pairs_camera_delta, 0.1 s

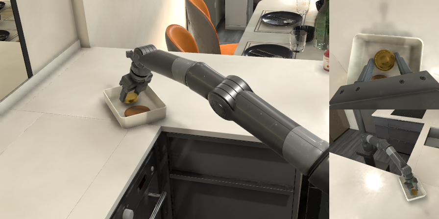R -130 -53 1770, -30 56 77, 74 -38 56, 60. Camera 850, -7 -87 -49

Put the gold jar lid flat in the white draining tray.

position x=+0 y=+4 z=+2 rotation rx=-0.3 ry=+0.2 rz=-0.3 grip=-12
